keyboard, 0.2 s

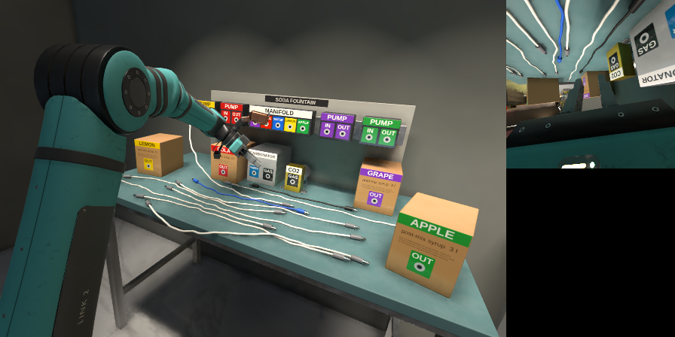R 32 278 916, 78 63 -1, -3 6 100, 26. Base. Camera 1198, 2 31 95, 100 -6 0

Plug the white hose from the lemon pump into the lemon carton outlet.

> d41 f23 s25 i1 e8
